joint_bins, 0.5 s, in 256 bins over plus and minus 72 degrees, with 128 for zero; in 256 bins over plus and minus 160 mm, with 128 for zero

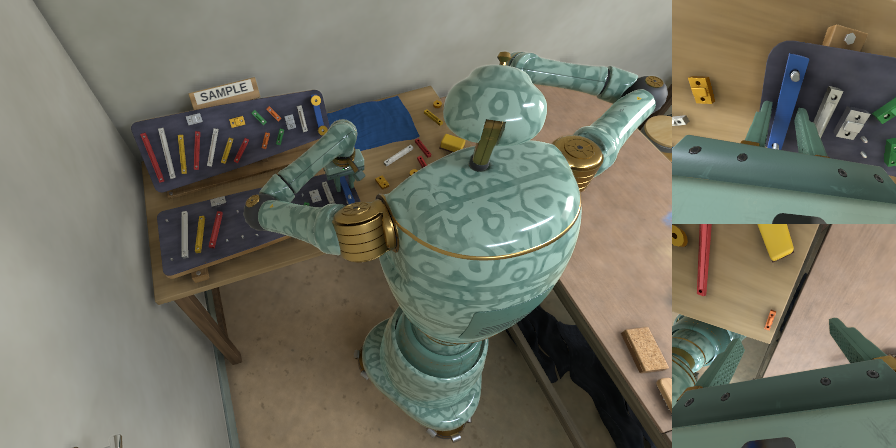R joints 97 73 -86 127 127 -111 57, 389 -311 175, 1 1 -100, 56 -83 0, 110. L joints 64 40 -66 117 112 -127 -67, 421 165 80, 0 0 -100, 2 100 0, 31. Torso joints 297. Base. Camera -357 405 1120, 53 -14 -84, -32 -94 -5

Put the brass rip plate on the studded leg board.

128 128 128 128 128 128 128 255 142 119 121 124 138 126 145 89 128 128 128 128
